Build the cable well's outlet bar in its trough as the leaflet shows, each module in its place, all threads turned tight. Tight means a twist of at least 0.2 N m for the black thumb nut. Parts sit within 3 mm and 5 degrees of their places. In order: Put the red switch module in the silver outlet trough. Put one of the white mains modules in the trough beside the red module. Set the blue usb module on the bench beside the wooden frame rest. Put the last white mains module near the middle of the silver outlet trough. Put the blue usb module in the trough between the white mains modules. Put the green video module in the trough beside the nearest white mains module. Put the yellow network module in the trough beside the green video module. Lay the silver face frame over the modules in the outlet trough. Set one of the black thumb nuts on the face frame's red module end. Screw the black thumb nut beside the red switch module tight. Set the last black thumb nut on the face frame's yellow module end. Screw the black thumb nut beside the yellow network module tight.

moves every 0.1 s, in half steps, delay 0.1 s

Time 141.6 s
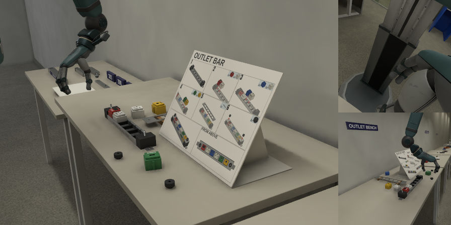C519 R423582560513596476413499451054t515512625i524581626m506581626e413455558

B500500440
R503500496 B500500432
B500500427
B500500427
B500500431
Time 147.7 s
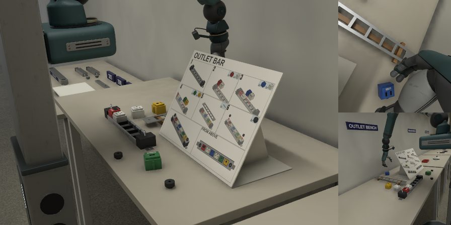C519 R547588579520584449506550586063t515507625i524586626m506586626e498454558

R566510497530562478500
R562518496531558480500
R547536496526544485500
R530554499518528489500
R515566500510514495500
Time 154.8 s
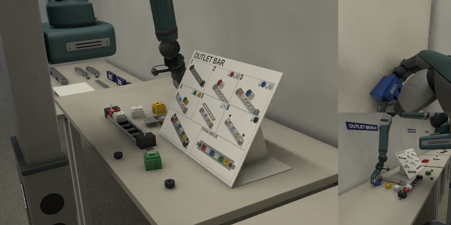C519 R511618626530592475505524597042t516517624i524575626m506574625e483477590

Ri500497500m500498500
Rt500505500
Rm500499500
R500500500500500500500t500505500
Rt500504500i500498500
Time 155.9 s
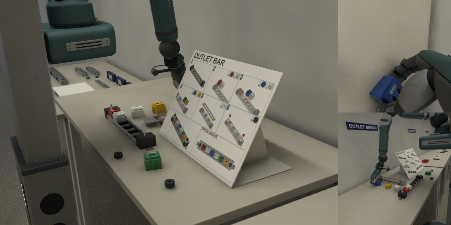C519 R511618626530592476505524597060t516508625i524584626m506583626e483477590

R500486500
R500478500i500501500
R500470500
R501468498
R501472498
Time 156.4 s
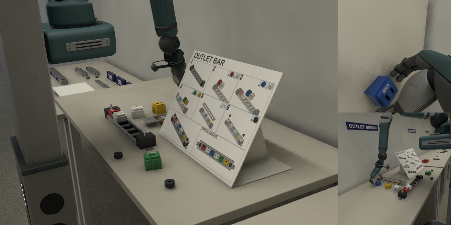C519 R511612626530592476505524597065t515507625i524587626m506586625e482472589

R500480500
R500490500
hold
hold
hold
R493488489
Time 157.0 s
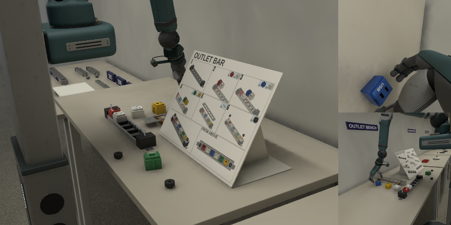C519 R511610626530592475505524597065t515507625i524587626m506586625e482470588

R484476478
R475464467
R471460460
R476462463
R482472471
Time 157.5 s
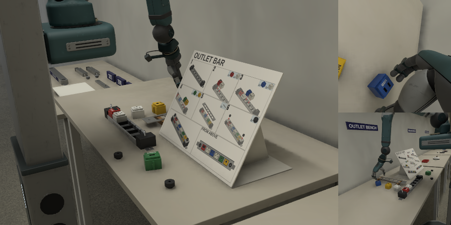C519 R505601618530592476505524597065t515507625i524587626m506586625e479460584

R492486485
R497496495
hold
hold
B496500500
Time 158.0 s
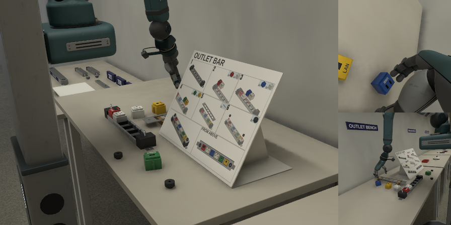C519 R504599617530592476505524597065t515507625i524587626m506586625e478458583

B484500500
B469500500
B461500501
B465500501
B480500501
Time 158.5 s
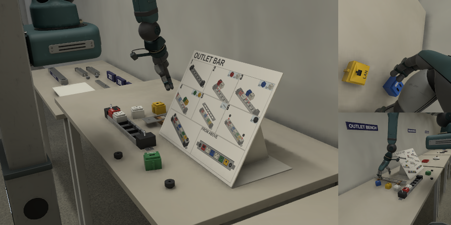C519 R491599610530592476505524597065t515507625i524587626m506586625e466458577

hold
hold
hold
hold
hold
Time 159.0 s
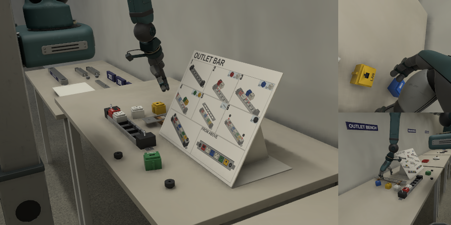C519 R490599610530592476505524597065t516507625i524587626m506586625e464458576

hold
R487502494506494495500
R467502486512488489500
R444506477519480479500
R430512470525474474500
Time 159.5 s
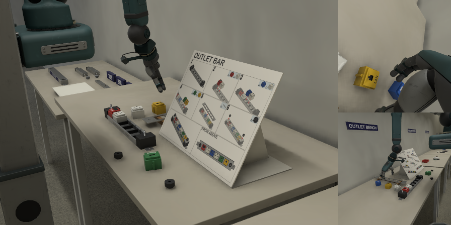C519 R485600608539591485499517599065t515507625i524587626m506587625e462458578

R424520468525472472500
R428524469525472472500
R447526475519480479500i500499499
R467528484512488487500
R485520493
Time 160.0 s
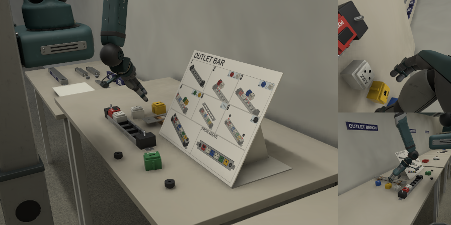C519 R470605602557582511481500598064t516507625i524586625m506587625e459474589

hold
hold
hold
R487514500500496500500
R477526501500494500500
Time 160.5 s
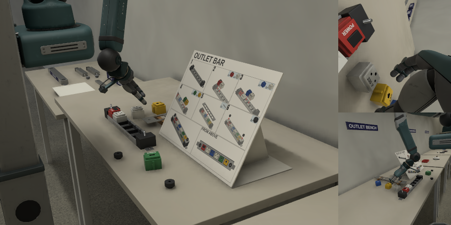C519 R469607602557581512479500598064t516507625i524586625m506587625e459477590

R472534502500492500500
R476534503500494500500
R481534500499496502500
R487530500
R494518500500498500500
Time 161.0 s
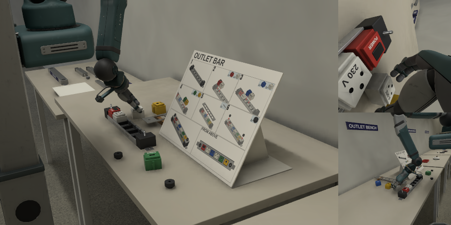C519 R463616602556582515475500597064t516507625i524586625m506587625e456487594

hold
hold
R498500499
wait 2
Rt500511500i500487500m500488500
hold
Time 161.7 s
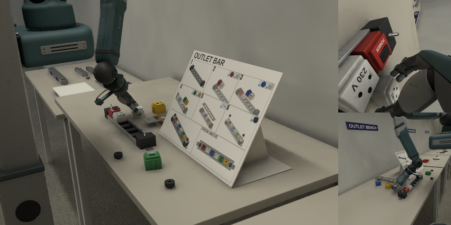C519 R463617602556582515474500597064t516507625i524586625m506586625e455488594

Rt500511500i500488500m500488500
Rt500510500i500493500m500489500
Rt499510500m500494500
Rt499498499i500495500m500499499
Rt500502499i499499500m500498499
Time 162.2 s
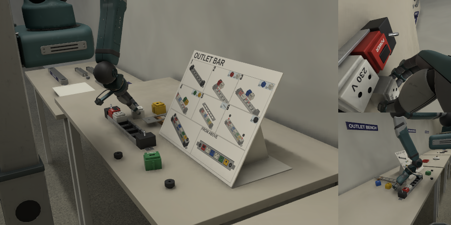C519 R463617602556582515474500597037t515519625i524571626m506572626e455488594

Rt501503499m500497499
Rt501506500i499499500
hold
hold
Ri500498499
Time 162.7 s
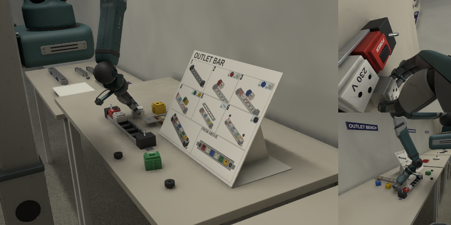C519 R463617602556582515474500597037t515519625i524571626m506571625e455488594

R502500501498506506500
R503500503497514518500
R505500504494524525500
R505500504494530532500
R506498502496534532500
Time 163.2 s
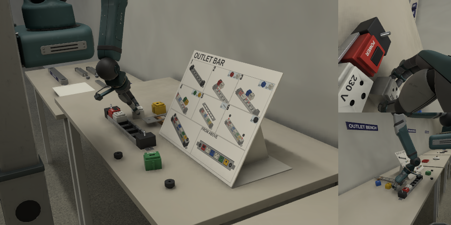C519 R463617602543590505489500599037t515519625i524571625m506571625e456482592

R508498502498538535500
R508500502502542534500
R508500502505544533500
R506500500505542531500
R506500500508540528500
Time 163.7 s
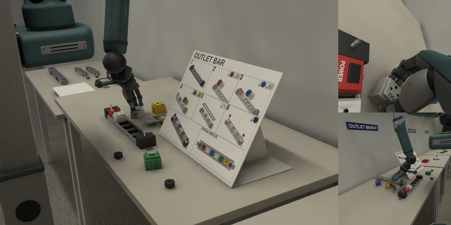C519 R464617603512599496529500596037t515519625i524571625m506571625e459477590

R504500499509538524500
R505500497508534521500
R504500499506526514500
R503500499504512508500
hold
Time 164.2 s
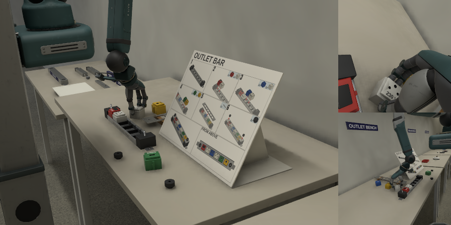C519 R464617603498600501549500587037t515519625i524571625m506571625e461477589

hold
Rt501512498i499495500m500494499
Rt502522495i499490498m500490497
Rt503531490i498485496m499485495
hold
R500488500t503531490i498484496m499483494
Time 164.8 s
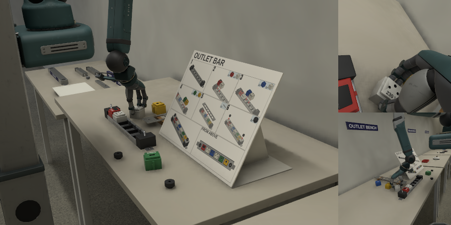C519 R464617602499600501549500587034t516521624i524570625m506570625e461477589

R500464500
R500434500
R500406500
R500404500t502532489i498483495
R500422500t502536487i498482494m500482493
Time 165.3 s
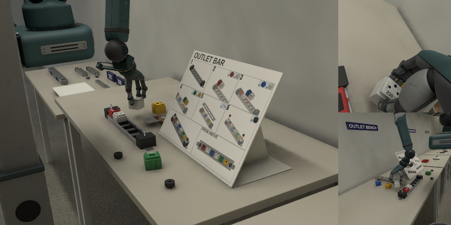C519 R464602603499600501549500587034t516521624i524570625m505570625e457459582

R500452500t503538486i498480494m500480493
R500478500t503540484i498479493m500480492
Rt503539485
Rt503538486i498481494
Rt502536487m499481493
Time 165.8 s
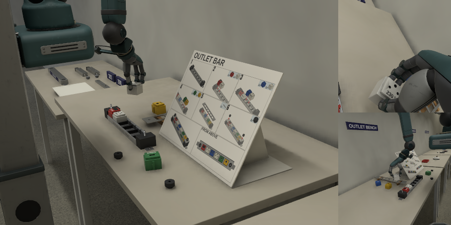C519 R464593602499600501549500587033t516521624i524569625m506570626e455452578

Rt502534488i498483495m499482493 B499500498
Rt502533489m499483494 B497500492
Rt502532490i497484496 B493500482
Rm499484494 B488500472
Rt502531490 B484501462
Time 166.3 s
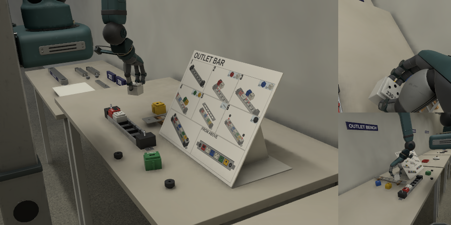C519 R465593600498600501551500586034t516521625i524570626m506570626e456452575

R501498498 B480501454
Rt501523494i499488497m500487496 B477501446
Rt501521495m500488496 B474501440
R500500498 B472502432
R500500498500502500500t501522494m500488496 B469502426
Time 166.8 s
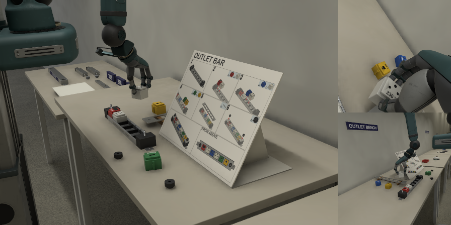C519 R471593584499600501566500575034t516520625i524570626m506570626e457452559

Rt501524494 B467502422
Rt501527492i499487496m500487495 B465503420
Rt501528492i498486496m500486495 B465503416
Rt502529492m500485495 B464503415
Rt502529491i498486496 B464503416
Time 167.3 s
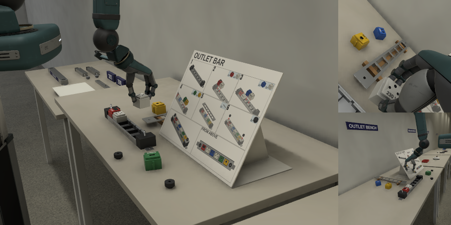C519 R473593557499600502586500552034t515520624i524569625m506570626e453452538

B464503417
R500500500 B465503418
B467503422
B469503426
B471502432
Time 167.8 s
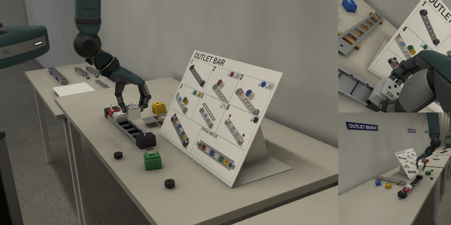C519 R467593530499600502597500524034t515521624i524569625m507570626e442453518

B473502439
Rt502528492 B476502445
B480502452
B484501461
R501500502 B487501470
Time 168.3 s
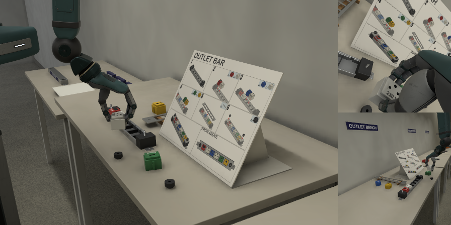C519 R458593514500600502600500504034t515521624i524569625m507570626e432453508

B491501478
B495501487
R500500500500498500500 B499501497
B500501507
R500500500500500500500t503527493i498487497m499486495 B500501517
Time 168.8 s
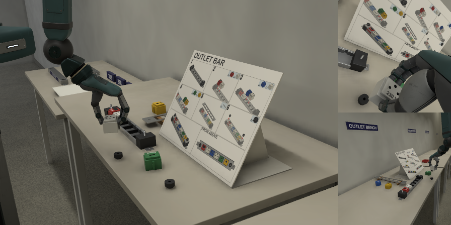C519 R455593511500600502600500500034t515521624i524569625m507570626e430453507

B500501528
R499498501 B500501538
B500501547
R501500502 B500501555
B500501563
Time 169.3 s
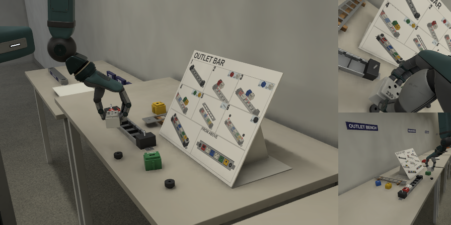C519 R455593525500600502599500512034t516520625i524569626m506570626e430452519

Rt502526493i499487496 B500501569
B500501574
Rm500487495 B500501579
R498500501 B499501583
Rt502527492m500486495 B499501585
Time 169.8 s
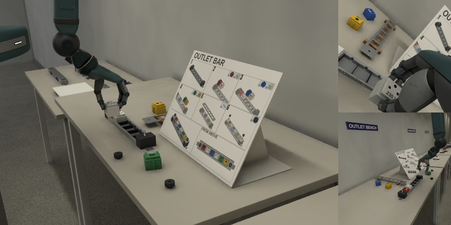C519 R449593552499600502593500538034t516520625i524569625m506570626e426453540

B499501586
B499501585
B499501583
R500498500t502528492i498487496m499486495 B499501581
B499501577
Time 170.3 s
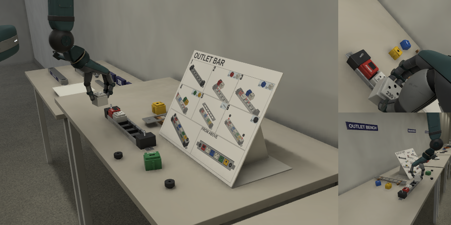C519 R432593580499600501577500564034t516520624i524569625m507570626e414453562

B499501571
B499501565
Rt502529491i498486496 B499501558
B499501550
B499501542
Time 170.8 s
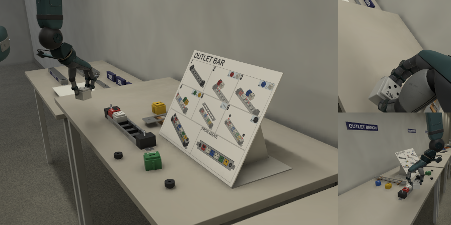C519 R414593599498600501560500580034t516520624i524569625m506570626e401452576

B499501532
R502500498 B499501523
B499501513
hold
hold
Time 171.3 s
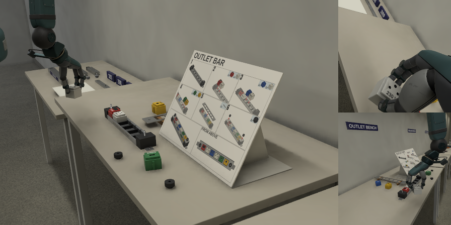C519 R406593604498600501552500585034t516520624i524569625m506570626e397453580

hold
R516502488500506500500 B500500500
R536506472500512500500
R562510454499520498500
R579512442499524498500
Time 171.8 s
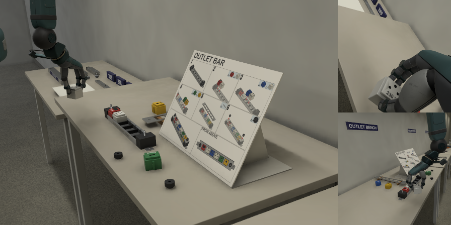C519 R411594600499600501557500582034t516520624i524569625m506570626e402454577

R592514433497528497500t502531491i498485496m499484494
R598514429497530497500t503535488i498483495m499482493
R598514427497530497500t503539486i498481494m499481492
R598516427497530497500t503540485i497480494m499480492
R601518425497528497500t503539485
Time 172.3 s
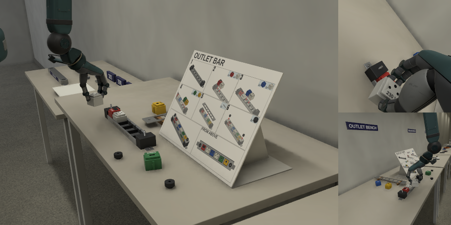C519 R434598584501600499576500565033t516521624i524569625m506570626e419457564

R601520425497526497500t504538486i497481494
R596524428497524497500
R583526435497522497500t503536487i498481494m500482492
R563528450499516498500t503535488i499482494m500482493
R539528469498510499500t502534489
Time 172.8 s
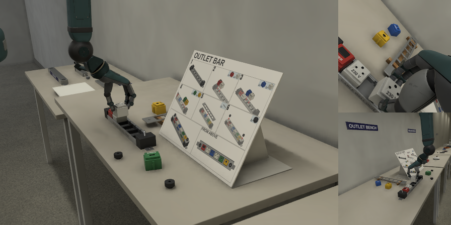C519 R457604567502600496588500547033t516521624i523569625m505569626e431464551

R519518484i498483495m500483494
Rt501527492i498487496m500486495
Rt501524494i498489497m500488496
Rt501523494
R500500500501500498500t501524494i499488497
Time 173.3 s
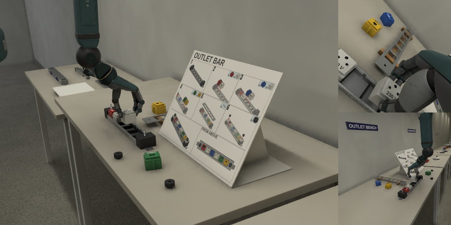C519 R461607564502600495590501544034t515520624i524569625m506569626e433466549

Rt501526494
R498502501502502499500t502528492i499487496m500486495
R498506501t502529492
R498510501
R500510500t502530491i498487496
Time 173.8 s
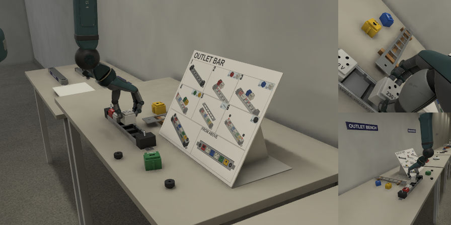C519 R460608565503600497590499544034t515520625i525569625m507569626e434468550

R500510500
R500512500
R500512500
R500510500
R500508500
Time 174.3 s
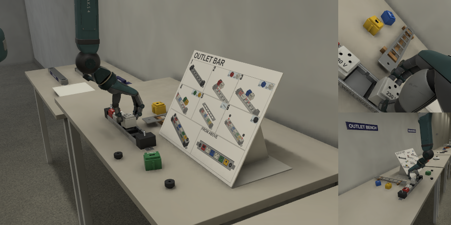C519 R460611565503600497590499544034t515520625i525569625m507570626e435470550

R498508499
R500510500
R500512500
R498514499t503533490i497484496m499483494
R500516500t503538487i497482495m499482493
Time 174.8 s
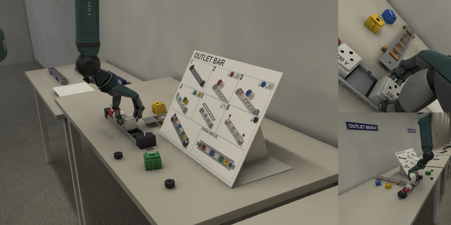C519 R460613565503600497590498544034t515520625i524568625m507569625e436472551

R500500500t504542484i497480494m499480492
Ri498481494
hold
R501500498t504542484
hold
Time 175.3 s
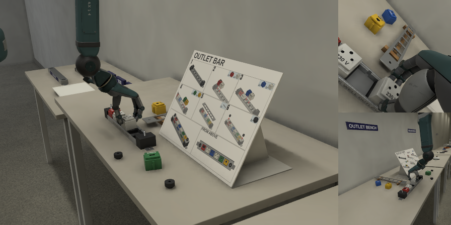C519 R460613565503600497590499544033t516520625i524568625m507569625e435472551

R500500500
R501500498t503537487i497483495m499483494
R501502496t503535488i497485495m499484494
R502502494t502527492i498488497m499488496
R502504494t502527493
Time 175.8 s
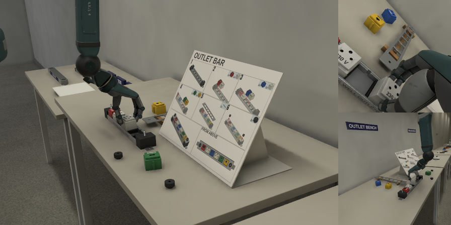C519 R461613564503600497590499544034t516520625i524569625m506569625e436472550

Rt501523494i499489497m499489496
R500502500t501527493i498488497m499488496
R499502504t501530491i498486496m500486495
R497502505500498500500t502536488i498483495m500483494
R497500505t502532491i498485496m500485495
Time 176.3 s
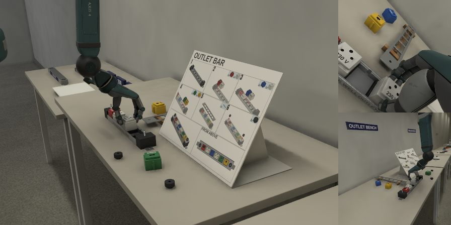C519 R460613565503600497590499544034t516520625i524569625m506569626e436473551

R497500505t502529492i498487496m499487495
Rt502532490i498485496m499485495
R500500500t502535488i498483495m499483494
R501502498t503538486i498481494m500482493
R501504498t503536487i498482494m500483493
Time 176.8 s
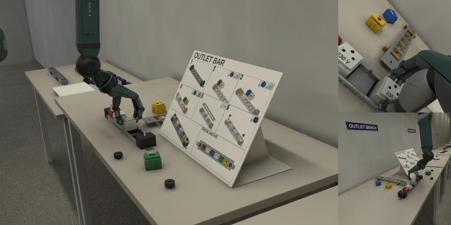C519 R460614565503600496590499544033t516520625i524569625m506569626e436473551

R501504498t502529492i498486496m500486495
R500508500t501526493i498487497m499487496
R500510500
R500512500t501525493i499488497m500488496
R500510500
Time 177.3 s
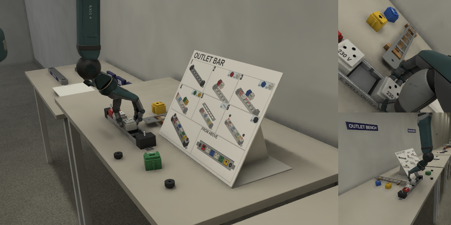C519 R460616564503600496590499544034t516520625i524570625m506570626e436475551

R500506500t501524494
Rt501528492i498486496m500486495
R500506500499500502500t502533490i498484495m499484494
Rt502536488i498482495m499482493
R498504499t503539486i498481494m499481492
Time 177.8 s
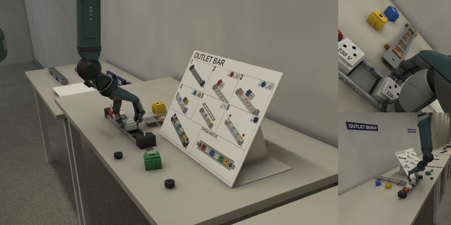C519 R460616564502600496590499544033t516521624i524569625m506569626e437475551

Rt502529492i498486496m500486495
R498506499t500508499i499496499m500496499
Rt500499500i500501500m500501500
Rt500497500i500504500m500503500
R498504499t500495500i500505500m500506500
Rt500490499i499512500m500513499
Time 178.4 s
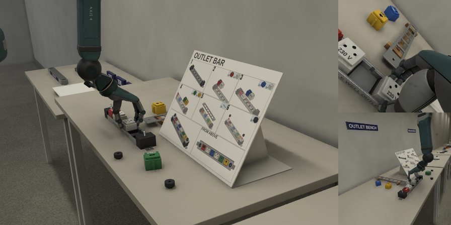C519 R460616564502600496590499544042t516516625i524572625m506574626e437476551

R500496500t499493500i499514500m500513499
R501480498t499497500i499513500m500507500
R503460497500502500500t500501500i500502500m500500501
R504440491t500502500i500497500m500497500
R506432485500504500500
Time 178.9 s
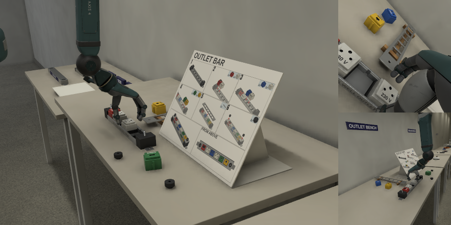C519 R461609564502600496590499543056t515512624i523583625m506582626e434468549

R508440484500504500500
R507458487500504500500
R504478493
hold
hold
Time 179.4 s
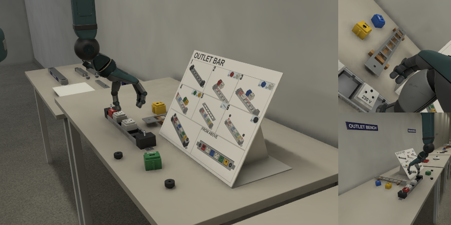C519 R462600561503600496591499541054t515512624i523582625m506581625e431459546

R503502503t500498500i501501500m500502500
R514502516504504501500t500495500i501505500m500505500
R530500535510508501500
R550502561518514501500
R566502580522518502500
